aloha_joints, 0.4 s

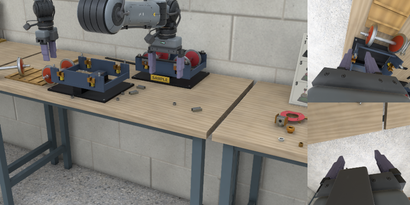R joints -50 0 -1 137 2 -87 -1, 160 -247 210, 0 0 -100, 0 -100 0, 94. L joints 57 73 -109 112 -42 -24 35, 267 374 154, 0 -3 -100, 99 10 0, 39. Torso joints 697. Base. Camera -991 -812 638, 81 43 -39, 47 -88 0
[0.995, 1.267, -1.908, 1.951, -0.738, -0.427, 0.614, 0.42, -0.874, 0.007, -0.010, 2.393, 0.039, -1.518, -0.024, 1.00, 0.697, 0.000, 0.000, 0.000]

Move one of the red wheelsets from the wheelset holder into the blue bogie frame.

[0.963, 1.390, -1.873, 1.781, -0.673, -0.233, 0.547, 0.42, -0.874, 0.009, -0.011, 2.394, 0.039, -1.518, -0.022, 1.00, 0.697, 0.000, 0.000, 0.000]
